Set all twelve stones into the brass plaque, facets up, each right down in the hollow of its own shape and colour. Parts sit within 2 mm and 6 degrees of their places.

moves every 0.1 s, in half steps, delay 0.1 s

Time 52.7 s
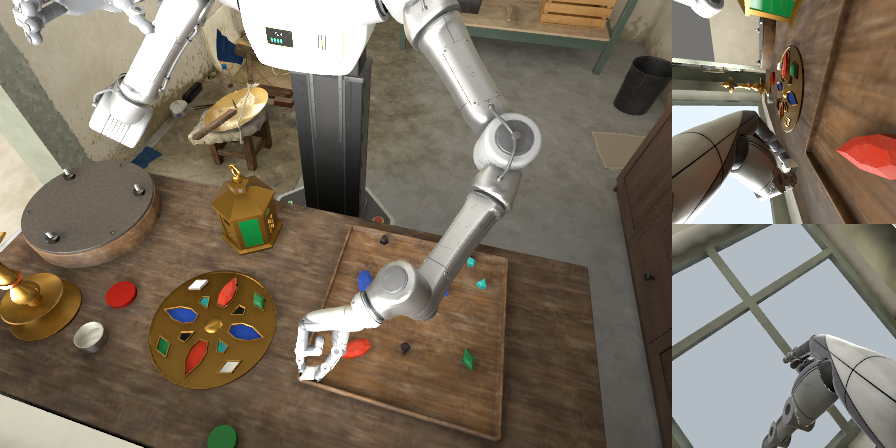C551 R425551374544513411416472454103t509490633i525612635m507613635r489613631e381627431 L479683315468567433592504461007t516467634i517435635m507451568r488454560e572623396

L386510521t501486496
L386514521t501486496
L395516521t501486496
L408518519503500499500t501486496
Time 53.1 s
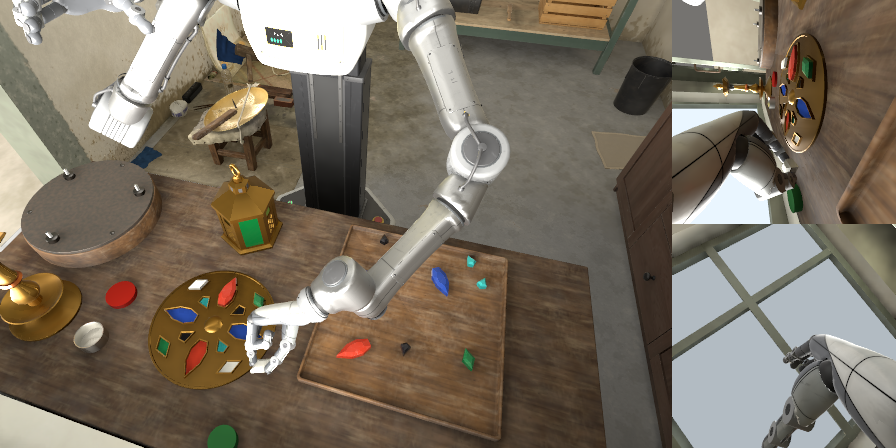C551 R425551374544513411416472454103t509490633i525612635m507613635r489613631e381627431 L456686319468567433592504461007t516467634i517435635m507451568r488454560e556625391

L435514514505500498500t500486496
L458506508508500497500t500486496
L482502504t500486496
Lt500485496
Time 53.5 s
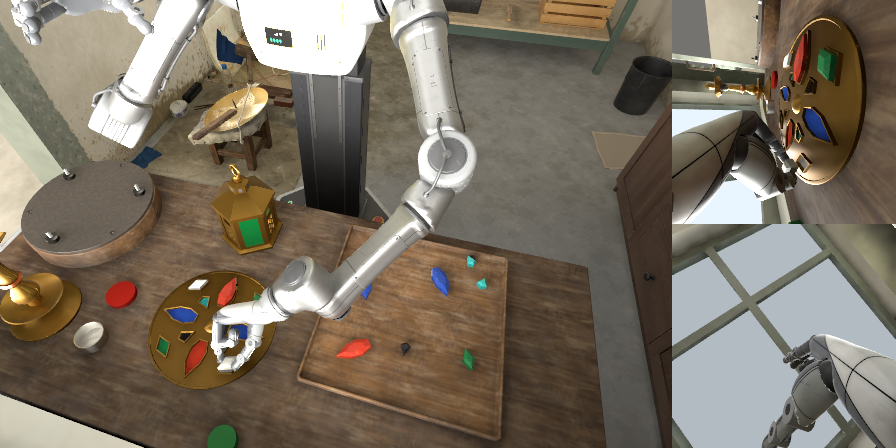C551 R425551374544513411416472454103t509490633i525612635m507613635r489613631e381627431 L443689321469570436592505461007t516467634i517435635m507451568r488454560e547624389

Lt500485496
Lt500485496
Lt500485496
Lt500485495
L501498503t500485495
Lt500485495
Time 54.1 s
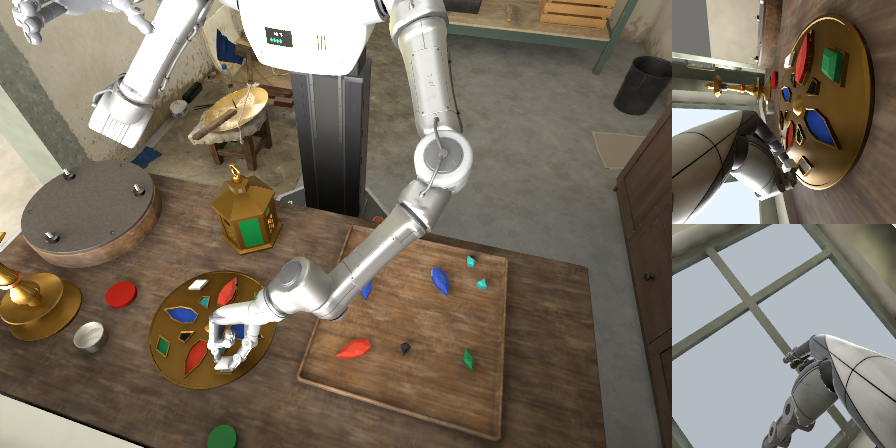C551 R425551374544513411416472454103t509490633i525612635m507613635r489613631e381627431 L443689321469570436592505461007t516467634i517435635m507451568r488454560e547624389

L501498503t500486496
Lt500486496
Lt500486496
L501498503t500485496
L501502503500506500500t500485496
L503510504498512499500t500485496
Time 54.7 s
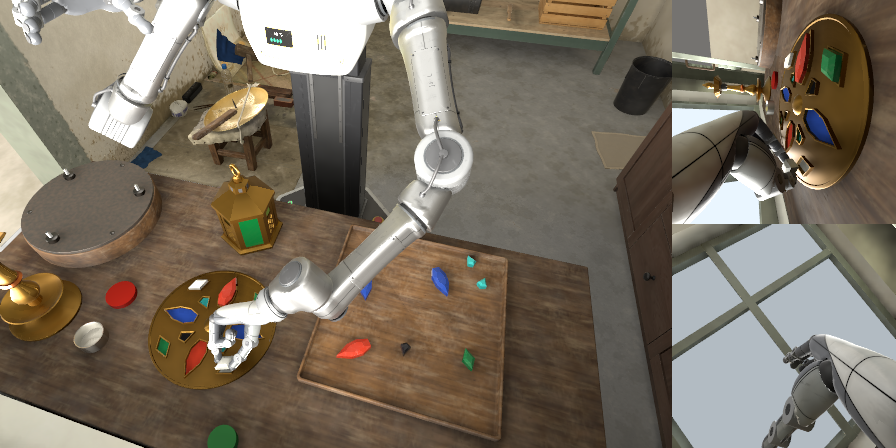C551 R425551374544513411416472454103t509490633i525612635m507613635r489613631e381627431 L443689321469570436592505461007t516467634i517435635m507451568r488454560e547625389

L504516504498514499500t500485495
L504514502498508499500t500485495
L502512501t500485495
L499510502t500486496i503515495
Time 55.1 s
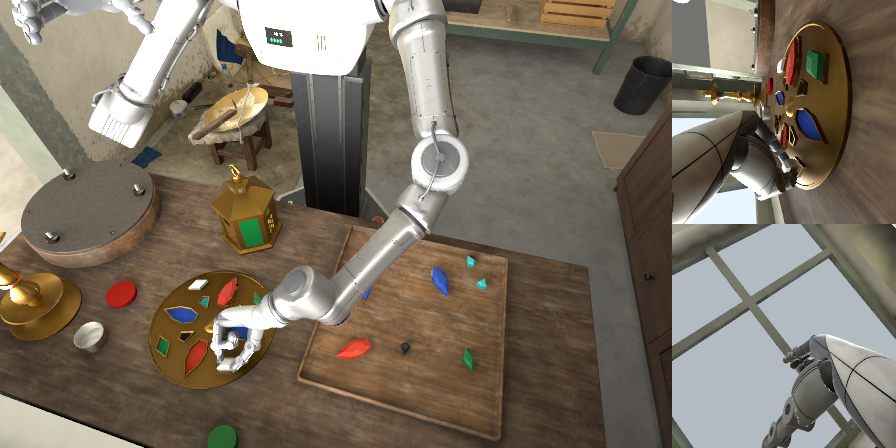C551 R425551374544513411416472454103t509490633i525612635m507613635r489613631e381627431 L444692321465570438589504454007t516467634i517435635m507451568r488454560e545628391

Lt500486496
Lt500486496
L501500503t500485496
Lt500486496
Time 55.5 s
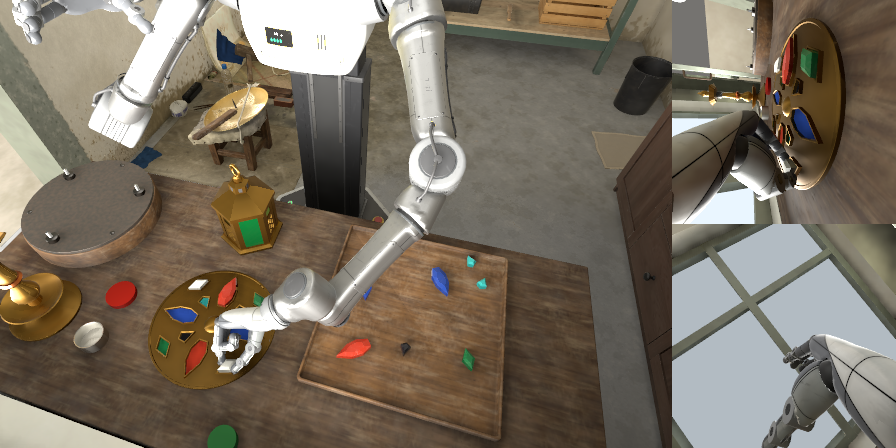C551 R425551374544513411416472454103t509490633i525612635m507613635r489613631e381627431 L444693321465570438589504454007t516467634i518435635m507451568r488454560e545629391

Lt500486496
Lt500493498i501508498
L501498503t500499500i500500501
Lt500501500i500499500
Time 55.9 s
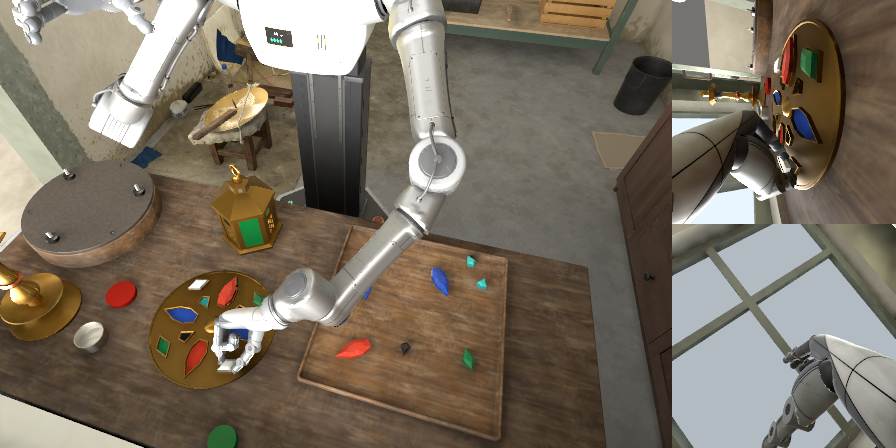C551 R425551374544513411416472454103t509490633i525612635m507613635r489613631e381627431 L444693321465570438589504454008t516467634i518434636m507451568r488454560e545629391

hold
Lt500501500i500500499
Lt500501500i500499500
Lt500503500i500497500
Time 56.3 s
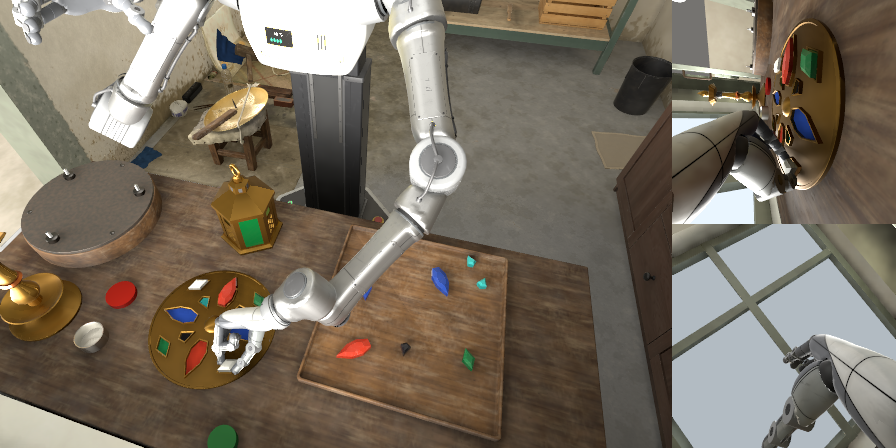C551 R425551374544513411416472454103t509490633i525612635m507613635r489613631e381627431 L444693321465570438589504454011t515469634i517432636m507451568r488454560e545629391

Lt499504500i500497500
Lt500503500
L499492502t500501500i499498500m500501504r500502504
L499484502t500499500m500501506r500501506
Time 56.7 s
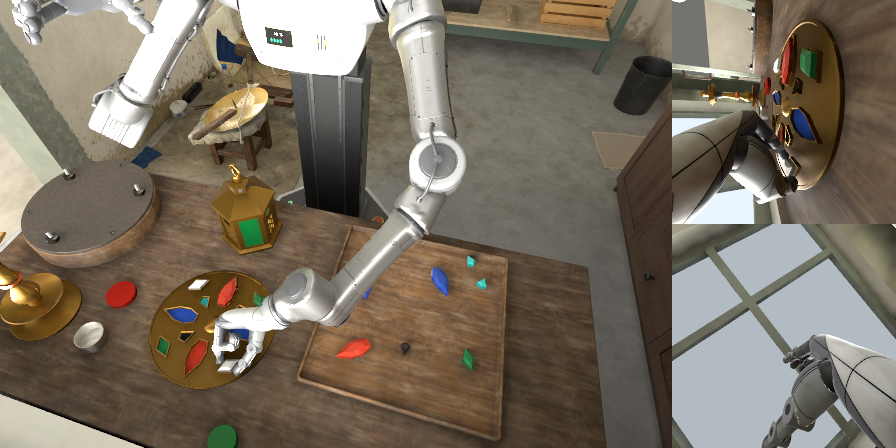C551 R425551374544513411416472454103t509490633i525612635m507613635r489613631e381627431 L444693321465570438589504454015t515472634i517429636m507452569r488454561e545629391

L507476504498502499500t500502500i499496500m500501505r501501506
L521470506497504501500t499505500i499493500m500503505r501501506
L544466506496510503500m500502505r501501505
L567466509496516504500r500501504
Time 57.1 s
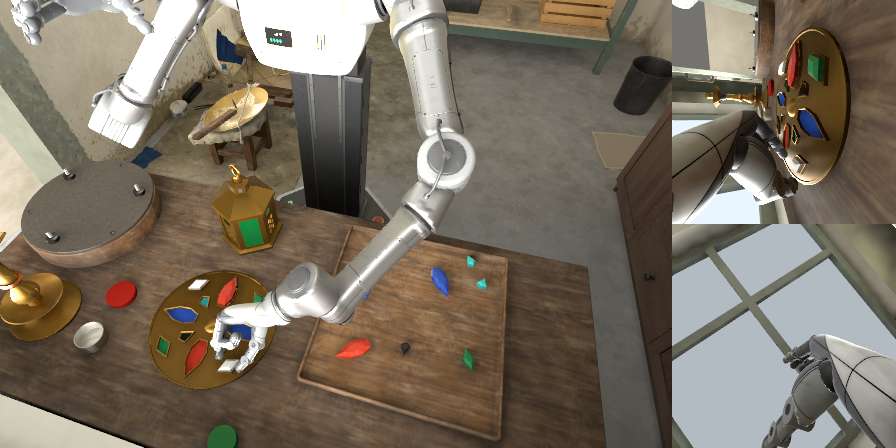C551 R424551374544513411416472454103t509490633i525612635m507613635r489613631e381627431 L448688322463569438587504451021t514476634i516422636m507455576r489456569e551625390

L586470512496522504500i500499500
L599478512496524503500t500501500m500499502
L604486512500526500500r500500501
L606492513502526501500
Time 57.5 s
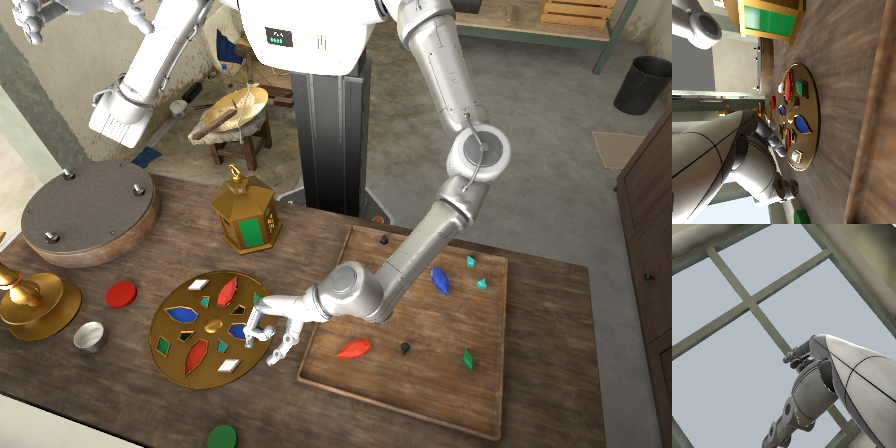C551 R425551374544513411416472454103t509490633i525612635m507613635r489613631e381627431 L467683324452567443578504438023t514477634i516421636m507454579r489456571e567624394

L604498512502526501500m500499501
L605506510500524500500m500499501
L605510510500526500500
L606514513500526500500
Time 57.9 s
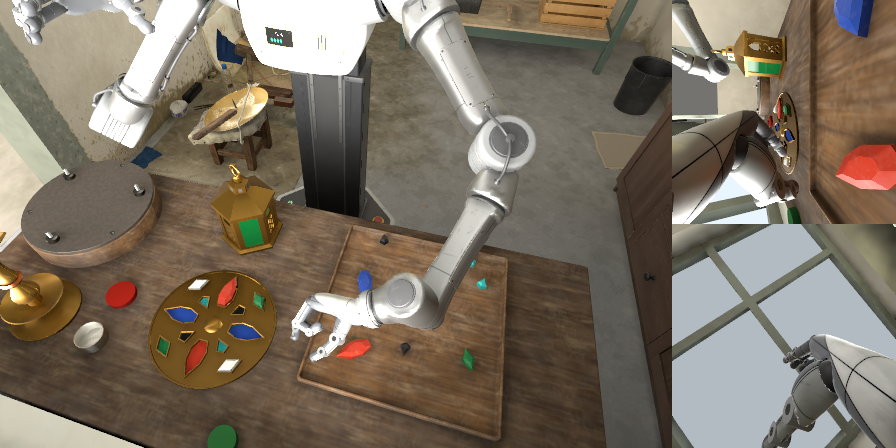C551 R425551374544513411416472454103t509490633i525612635m507613635r489613631e381627432 L488684327442567453566504425023t514477634i516421636m507453580r489456571e576622397

L599516512503524499500
L590518512504522497500
L572516509503518495500
L546510505504512493500
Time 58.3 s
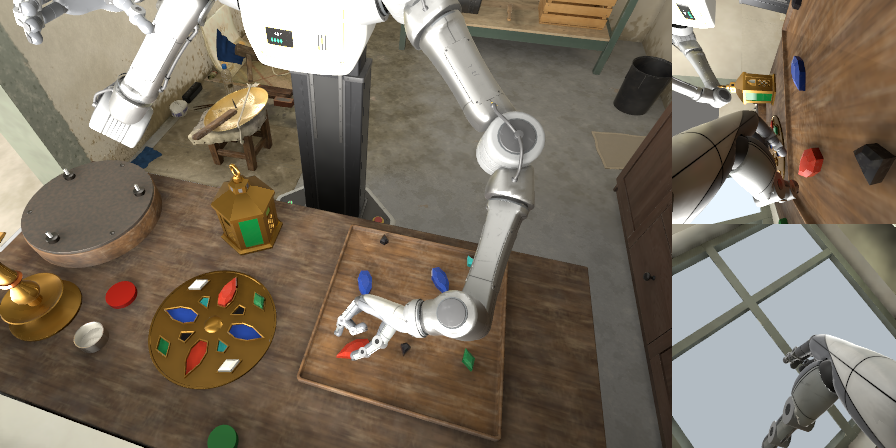C551 R425551374544513411416472454103t509490633i525612635m507613635r489613631e381627432 L506688329436568463553505416024t514477634i516421636m507453580r489456571e578622398

L525506504504508491500
hold
hold
hold
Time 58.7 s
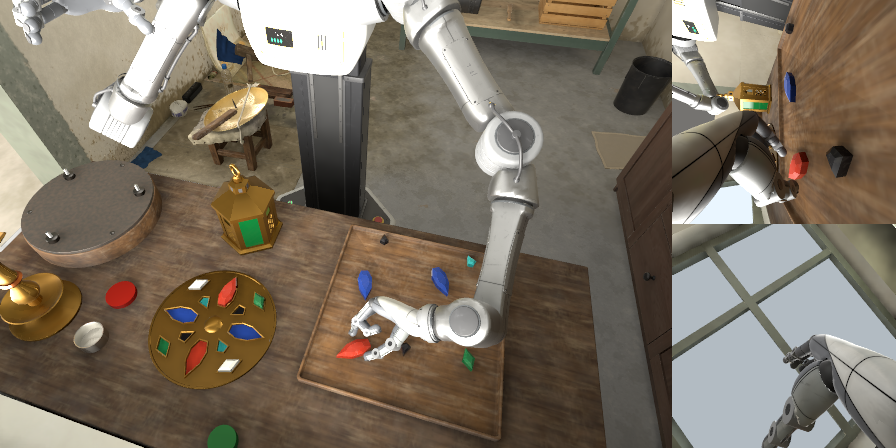C551 R425551374544513411416472454103t509490633i525612635m507613635r489613631e381627432 L510689330437571467551504414024t514477634i516421636m507453580r489456571e577621397

hold
L490504502
L482510500500498500500
L482514500
L487514503t500499500i500503500
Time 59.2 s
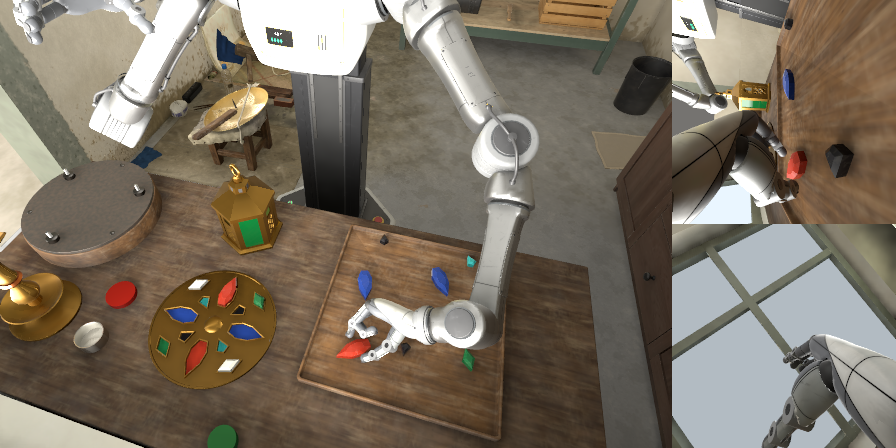C551 R425551374544513411416472454103t509490633i525612635m507613635r489613631e381627432 L507691329438571467551505414024t514477634i516421636m507453580r489456571e575623397

L494510504t501495500i500506500
L498506504500500500500
L499502502i500506500
Lt501497500i500505499
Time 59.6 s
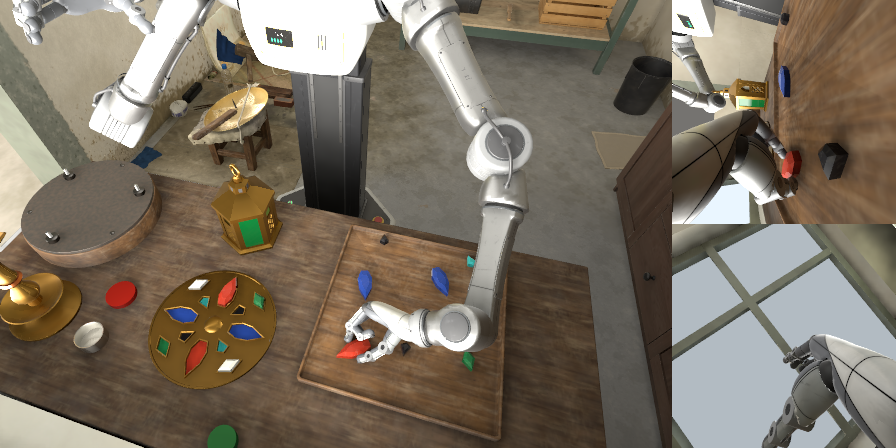C551 R425551374544513411416472454103t509490633i525612635m507613635r489613631e381627431 L507693329438571467551505414016t515473634i516427636m507453580r489456571e573624397

Lt501497500
Lt500501500i500502500
Lt500494499i500507499m500500499r500500499
Lt501488497i502513497m500500497r500500497
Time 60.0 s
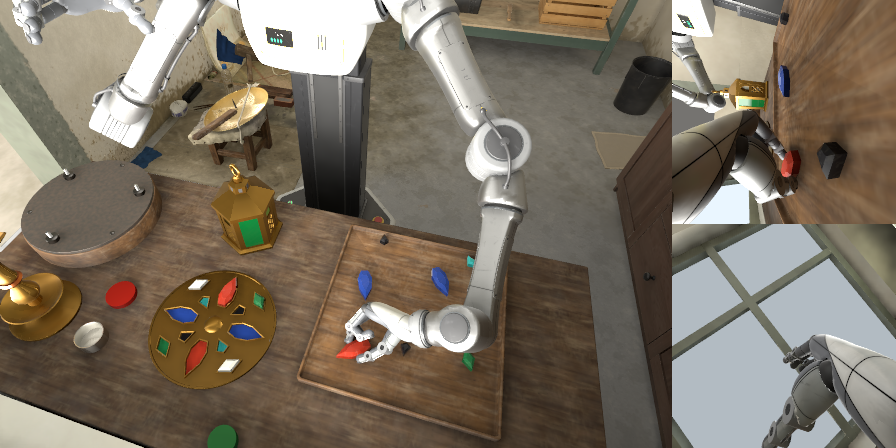C551 R425551374544513411416472454103t509490633i525612635m507613635r489613631e381627431 L507693329438571467551505414015t515473634i516429636m507453580r489456571e573624397

L498496504t501484496i502516495m500500496
L498488504t501485496r500500497
L496478503t501484496i502516495m500500497r500500497
L485468504499496502500t501484496m500500497r500500497
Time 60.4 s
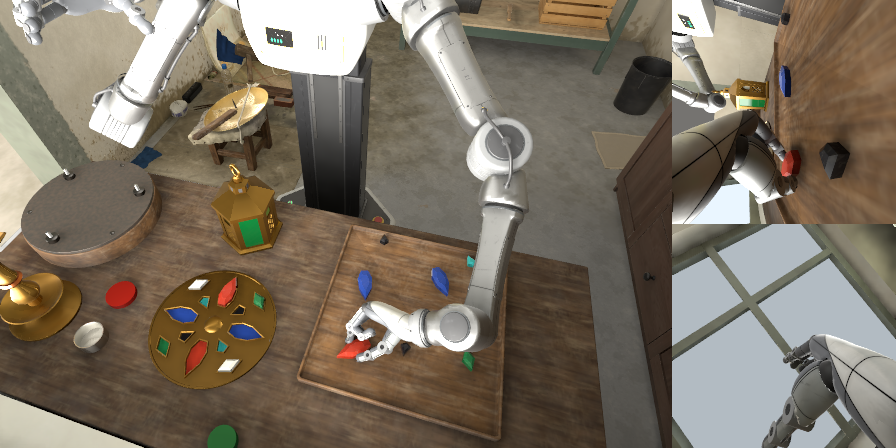C551 R425551374544513411416472454103t509490633i525612635m507613635r489613631e381627431 L506691329438571467551505414013t515471634i516430635m507453576r489456567e574623397

L469466504498490504500t501484496m500500497r500500497
L444466505495482506500t501484496m500500497r500499497
L419468504495476506500t501484496m500500497r500499497
L403472502496470504500t501484496m500500497r500499497
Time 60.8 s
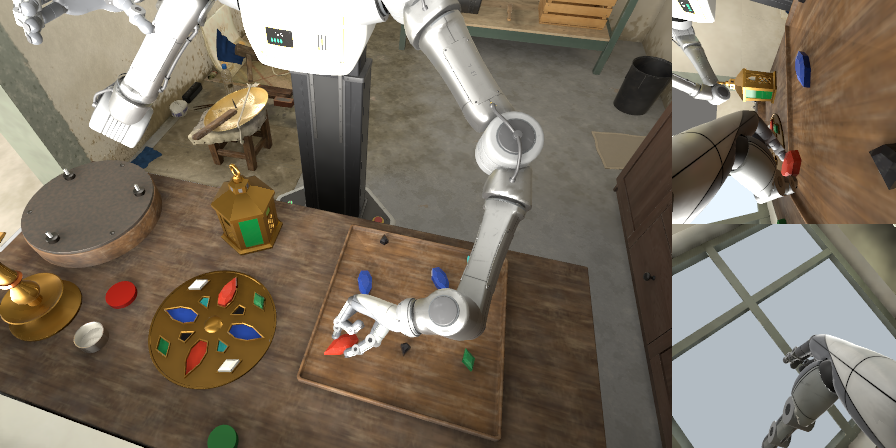C551 R425551374544513411416472454103t509490633i525612635m507613635r489613631e381627432 L496685329440568458561504421013t515471634i516430635m507453572r489455564e578622398

L394478502498466504500t501484496m500500497r500499497
L388486504499466502500t501484496m500499497
L385490505499466502500t501484496r500499498
L385494502499466502500t501484496m500498499r500499499
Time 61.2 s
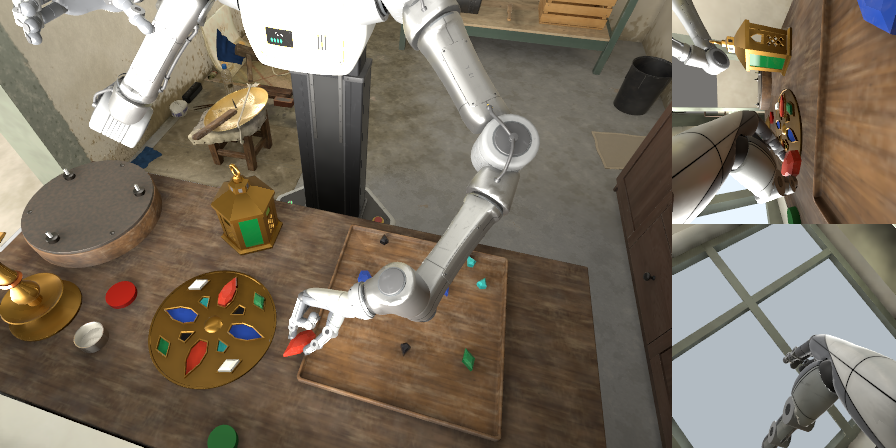C551 R425551374544513411416472454103t509490633i525612635m507613635r489613631e381627432 L474683328451567445578505437014t515471634i516430635m507452568r489454561e574623397

L385498502499464502500t501484496
L386502503500464500500t501484496
L386506503498466499500t501484496
L385510502498466499500t501484496
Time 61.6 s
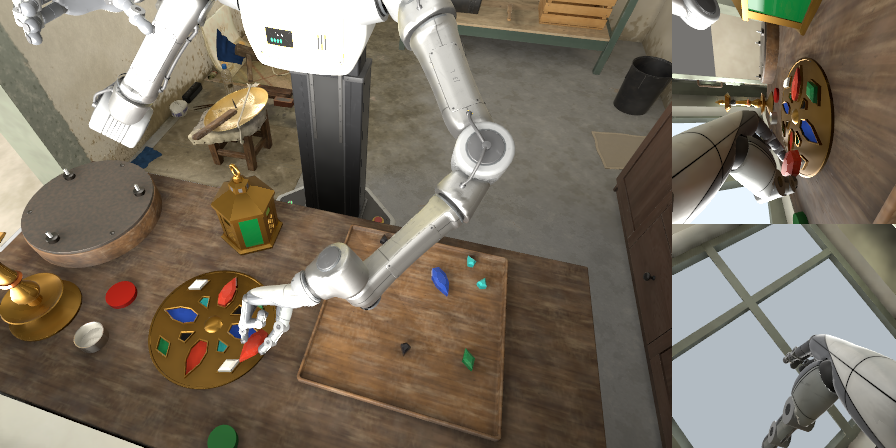C551 R425551374544513411416472454103t509490633i525612635m507613635r489613631e381627431 L452683327466567434591505458014t515471634i516430635m507451568r489454560e560622390

L385514502500466500500t501484496
L394516502500468500500t501484496
L408516501500472500500t501484496e380470480
L433512500504478497500t501484496e404480490
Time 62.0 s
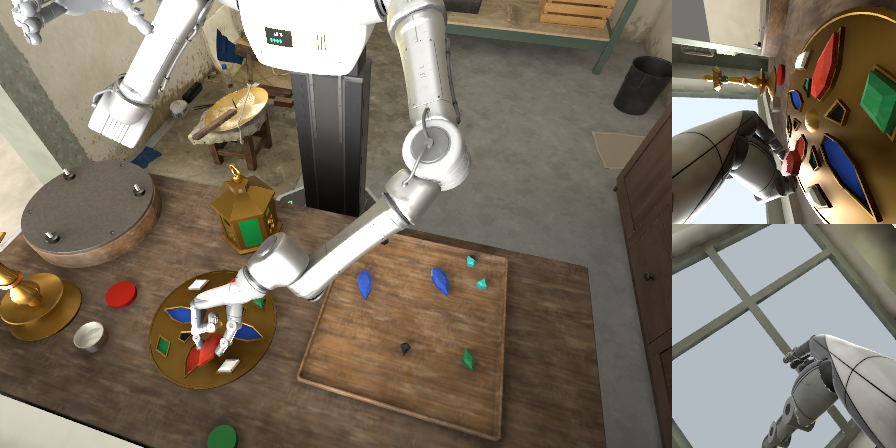C551 R424551374544513411416472454103t509490633i525612635m507613635r489613631e381627431 L431688327481568429598505479014t515471634i516430635m507451568r489454560e536614383

L460508500508486497500t501484496e433484495
L482502500t501484496
Lt501484496
Lt500484496
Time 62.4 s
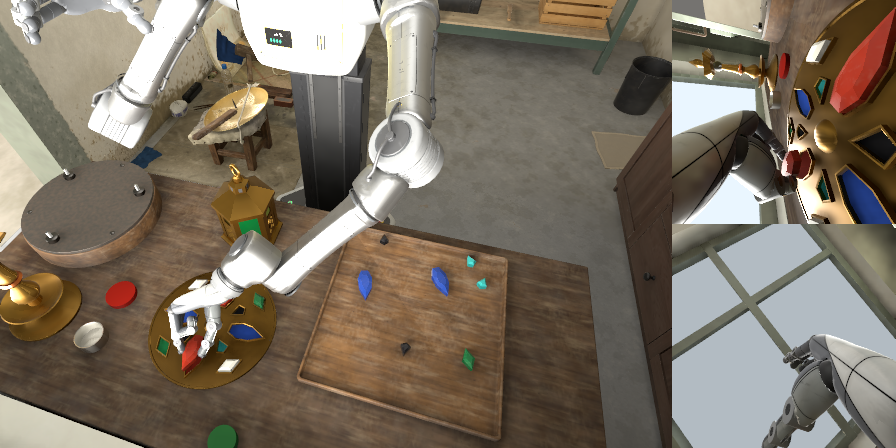C551 R424551374544513411416472454103t509490633i525612635m507613635r489613631e381627431 L425689327487571430599505486014t515471634i516430635m507451568r489454560e528611383

Lt500484496
L501498503t500484496
L501506503500502500500t500484496
L501514503501504498500t500484496
L501516503t500484496
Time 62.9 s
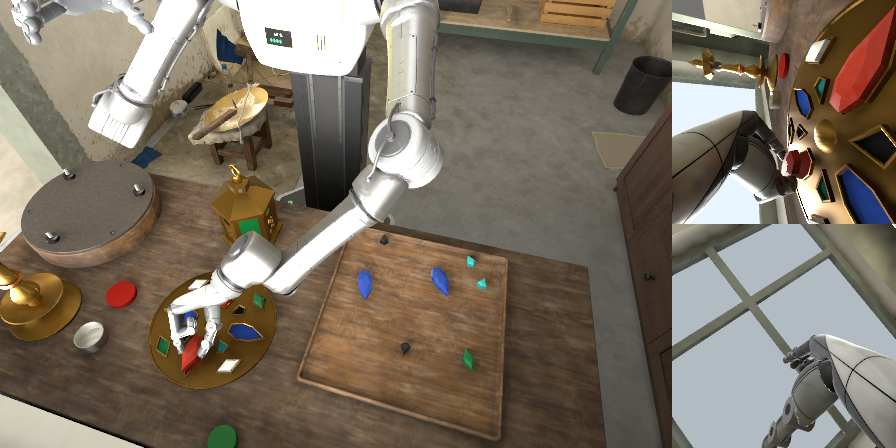C551 R424551374544513411416472454103t509490633i525612635m507613635r489613631e381627431 L425690327486571431599505485014t515471634i516430635m507451568r489454560e528613383

L499512502t500484496
L501512503t500484496
L502506501t500484496
L501504503t500483496
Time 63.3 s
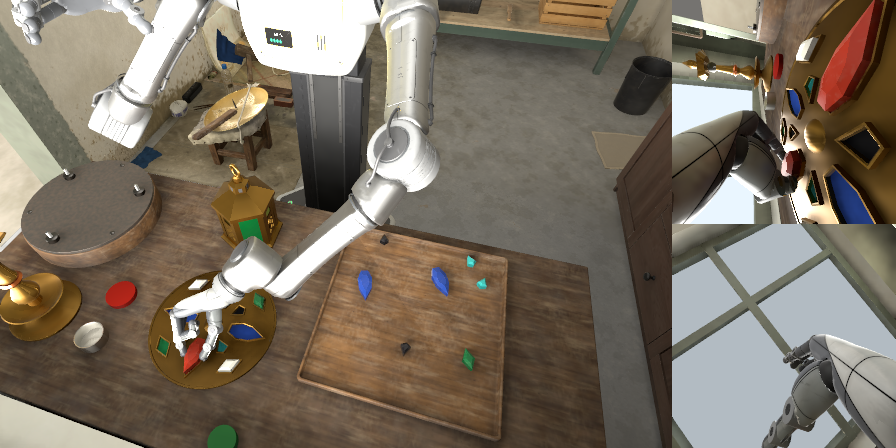C551 R425551374544513411416472454103t509490633i525612635m507613635r489613631e381627431 L425693327486571431599504484014t515471634i516431635m507451568r489454560e528616384

Lt500484496
Lt500486496i502514496
Lt500484496i503515496
Lt500488497i502511497
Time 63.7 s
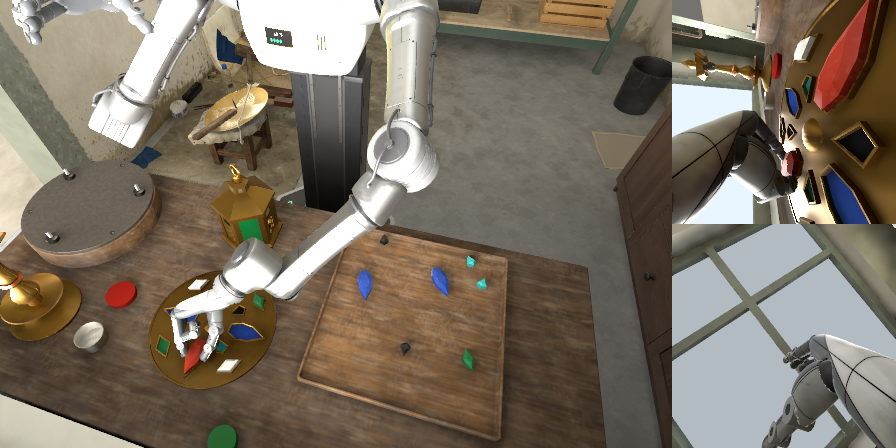C551 R425551374544513411416472454103t509490633i525612635m507613635r489613631e381627431 L425694327486571431599504484014t515471634i516430635m507451568r489454560e528616384

L501498503t500496499i501504499
Lt500501500i499500500
hold
Lt500501500i500499500
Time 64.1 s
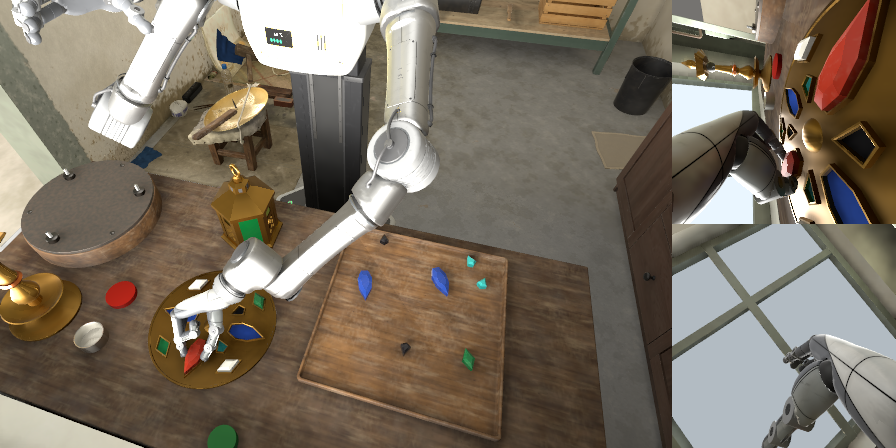C551 R424551374544513411416472454103t509490633i525612635m507613635r489613631e381627431 L425694327486571431599504484017t515473634i516429636m507451568r489454560e528616384

hold
Lt499503500i500497500
Lt499504500i500496500
Li500496500
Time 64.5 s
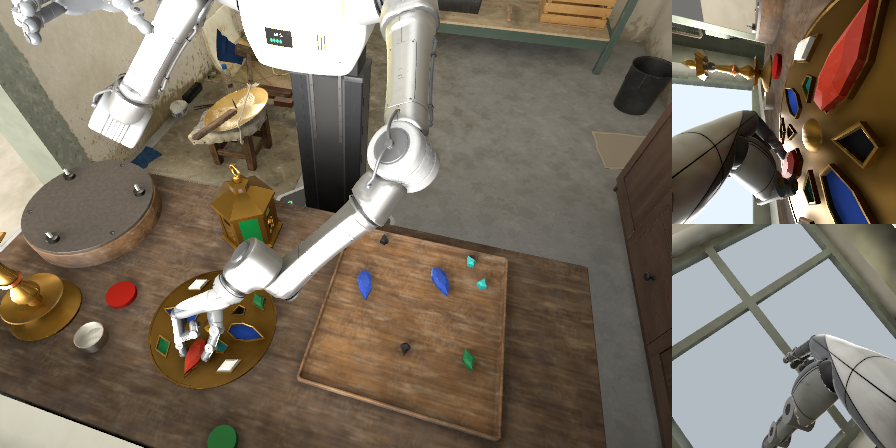C551 R424551374544513411416472454103t509490633i525612635m507613635r489613631e381627431 L425694327486571431599504484021t514476634i516426636m507451568r489454560e528616384

L499494502t500501500m500501502r500501502
L501488503t500499500m500502507r500501506
L504480502t500497500i500502500m500502512r500503511
L516470504504500500500t501494500i500504500
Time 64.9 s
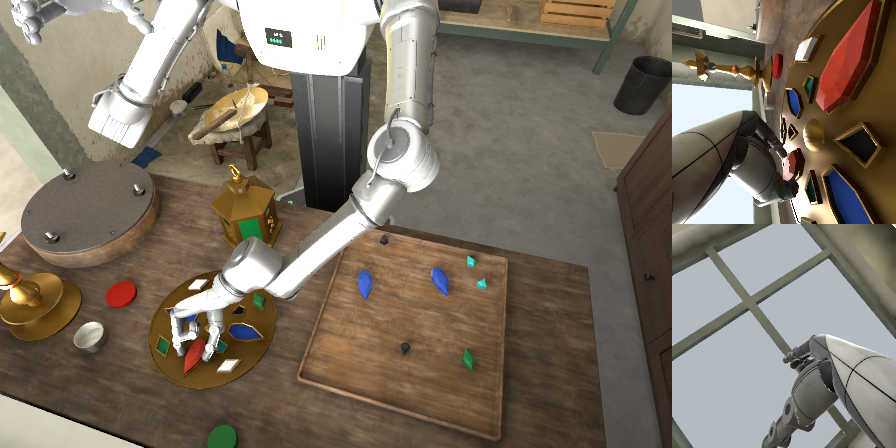C551 R424551374544513411416472454103t509490633i525612635m507613635r489613631e381627431 L426692327486571431599504484021t514476634i516424636m507453575r489455566e528614384

L531464509507498499500
L558462514514496498500i500504499
L580464518520494496500t500492498i501509498m500500498r500499498
L597470520525494495500t500501500i500501500m499500500r500500501
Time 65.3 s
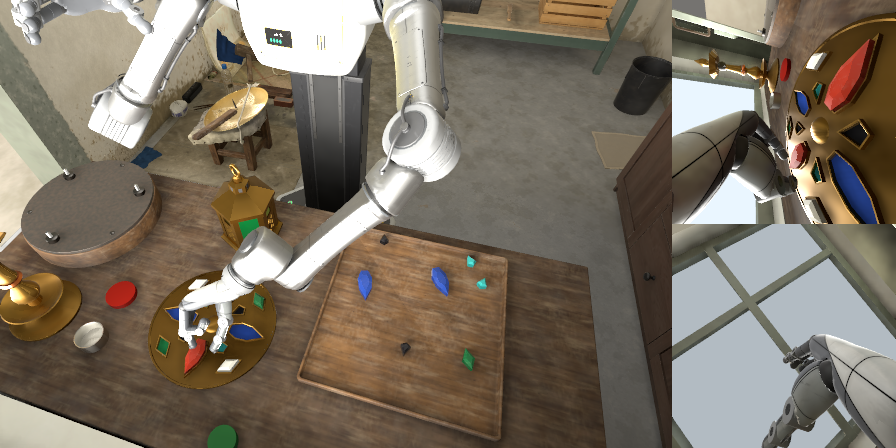C551 R424551374544513411416472454103t509490633i525612635m507613635r489613631e381627431 L436685329488577437599504487012t515470634i517430635m507453580r489457571e537601380

L607478523529494497500t500496499i500504499r500500499
L612484523530492497500t499503501i499496501r500500501
L614490524531492496500
L614494524530494495500r500500501
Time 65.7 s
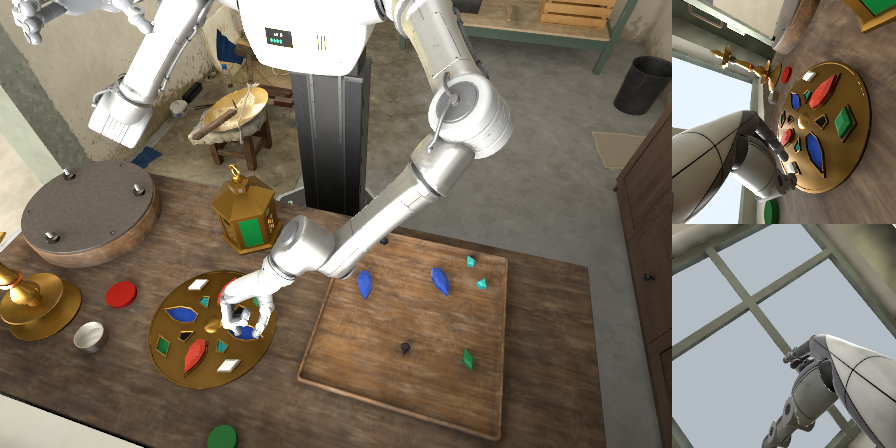C551 R425551374544513411416472454103t509490633i525612635m507613635r489613631e381627431 L459682335493588454600504493012t515470634i516430635m506453580r489456571e554589380

L612496523529494497500
L612498523530492497500
L614498524530492497500
L614498524530492497500
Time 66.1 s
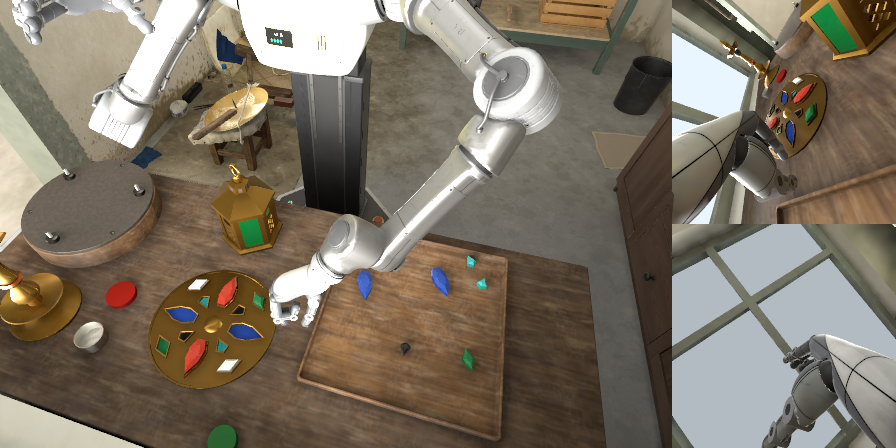C551 R425551374544513411416472454103t509490633i525612635m507613635r489613631e381627431 L482682340496596472600503498013t515470634i516429635m506453580r489457571e570582385

L614498522530492497500e561482526
L614498522530492497500
L614498522530494499500
L614498524530494499500
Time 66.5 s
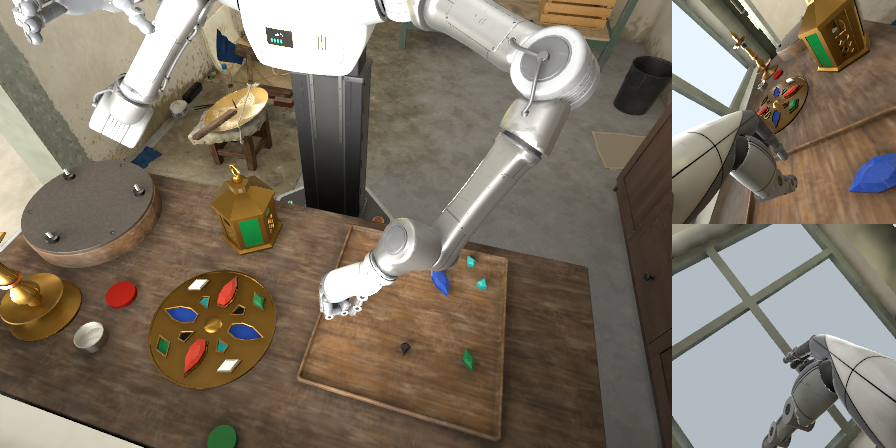C551 R425551374544513411416472454103t509490633i525612635m507613635r489613631e381627431 L505682345498600492600503504013t515470634i516429635m506453580r489457571e583579391

L614500524530494499500
L613498521531492500500
L613500521531492500500
L612502523530492499500
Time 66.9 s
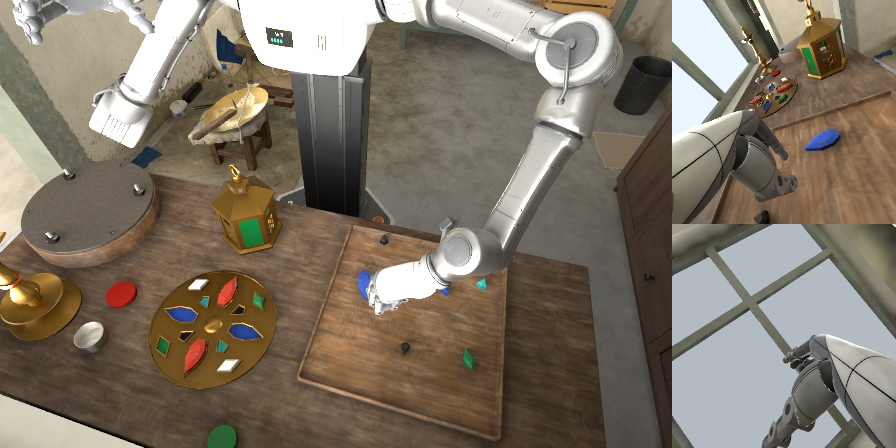C551 R425551374544513411416472454103t509490633i525612635m507613635r489613631e381628431 L529682350497599513599502510013t515470634i516429635m506453580r489457571e592577397

L614504524529494501500
L614504524529494501500
Re501502503 L614508524530494502500e516534513
L614512524530492502500
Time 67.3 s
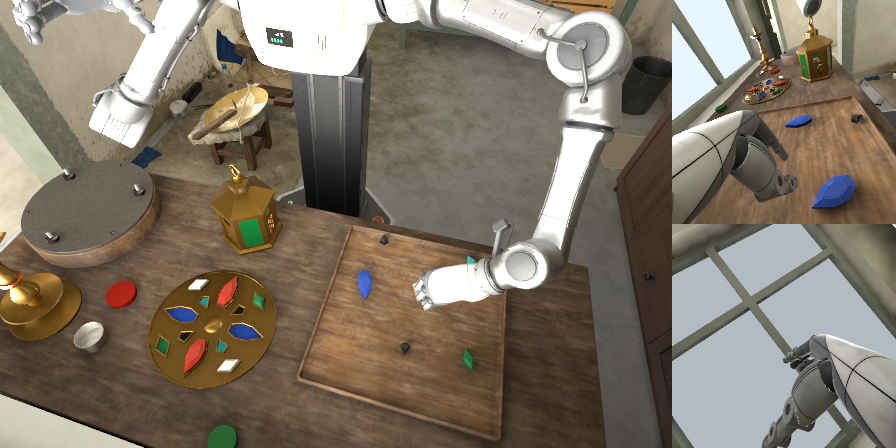C551 R425551374544513411416472454103t509490633i525612635m507613635r489613631e381628432 L552683355494594533599501515013t515470634i516429635m506453580r489457571e597580402

L612518523529492501500
L601520522526494502500i500499500e502566505
L588520520523496503500
L565516517517496502500
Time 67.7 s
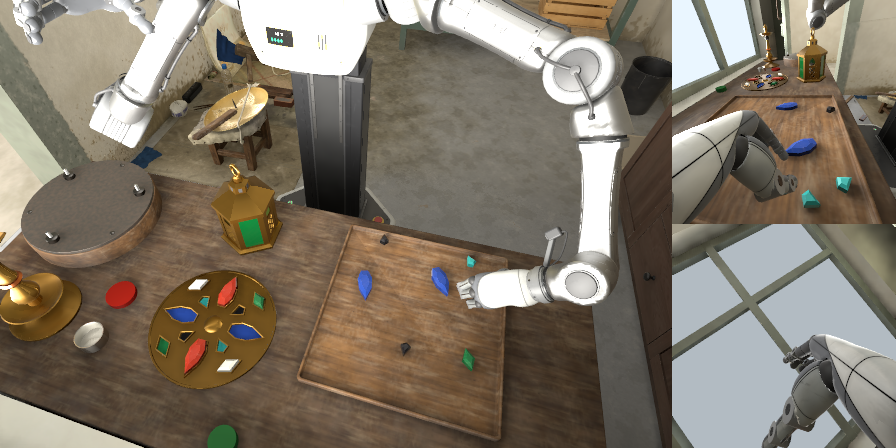C551 R425551374544513411416472454103t509490633i525612635m507613635r489613631e381628432 L574687360490586549598500520013t515471634i517429635m506453580r489457571e599591404

L539510511512498499500
L515504505
hold
L498498504
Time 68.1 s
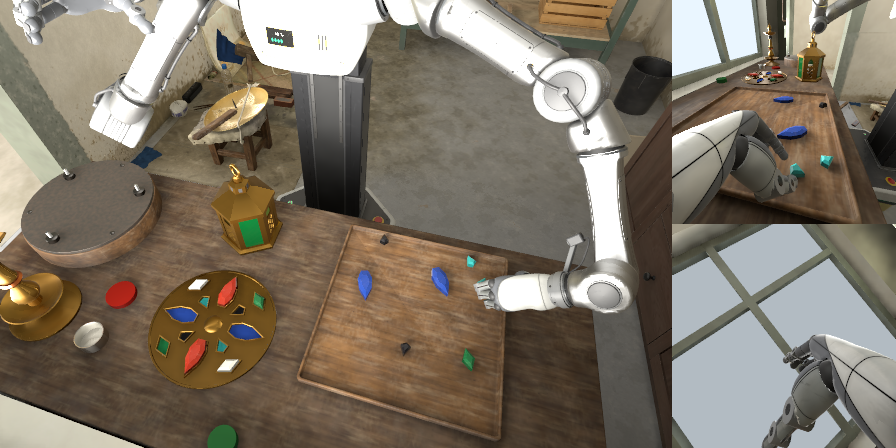C551 R425551374544513411416472454103t509490633i525612635m507613635r489613631e381628432 L579688361489584554598499521014t515471634i517428635m506453580r489457571e598596404

hold
L498500504
L495504511
L491508518
L491512518
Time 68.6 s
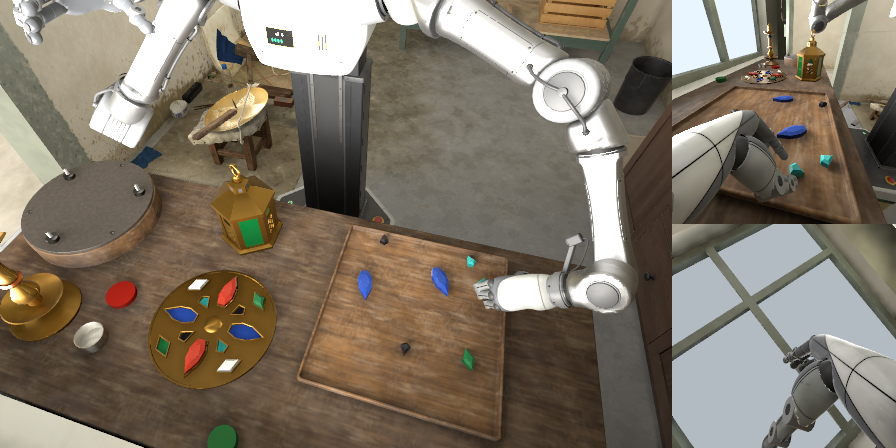C551 R425551374544513411416472454103t509490633i525612635m507613635r489613631e381628432 L578689363489584554598499521014t515471634i517428635m506453580r489457571e599596404

L494514513t500498500i499501500
L496512507t501495500i500504500
L498508504i500505500
Lt501496500i501505500
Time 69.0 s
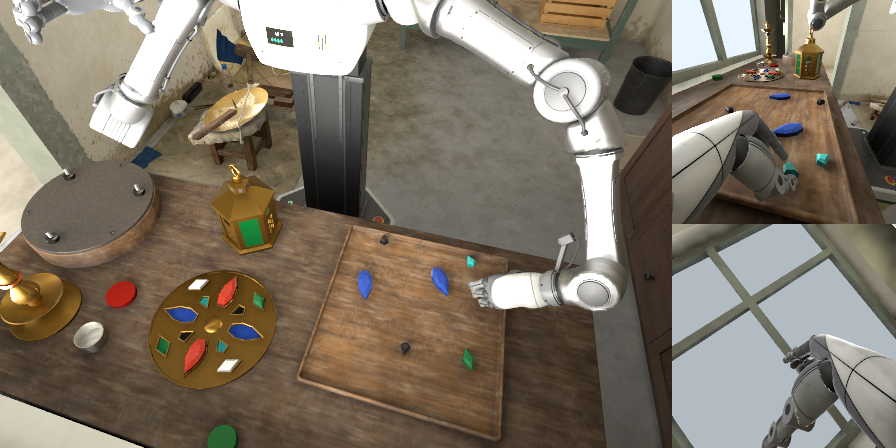C551 R425551374544513411416472454103t509490633i525612635m507613635r489613631e381628432 L578692364489584554598499521010t516468634i516430635m506453580r489457571e599597404

Lt501496500i501505500
Li500505500
Lt501496500
Lt500495498i500505498r500500499
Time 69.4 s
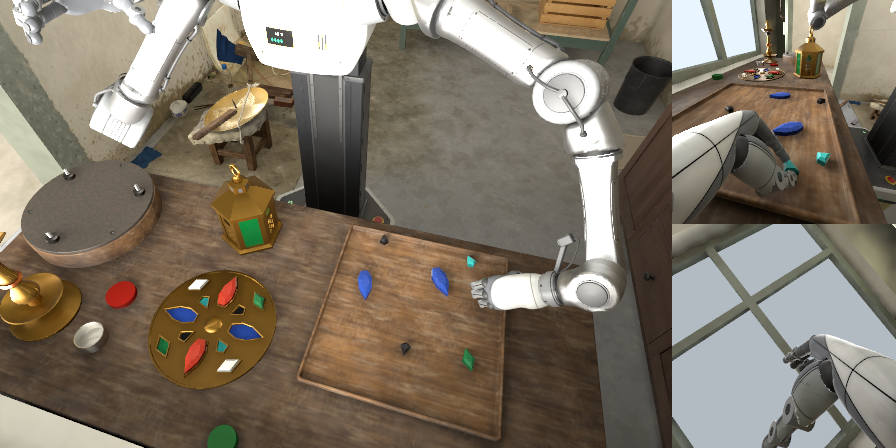C551 R425551374544513411416472454103t509490633i525612635m507613635r489613631e381628432 L578693364490584554598499521004t516465635i517435636m506453580r489457571e599597404

Lt501489496i502510496m501500497r500500497
L499496502t501490496
L499488502t500494498i501505498m500500496r500500497
L496478503500498500500t500495499m500500497r500500497
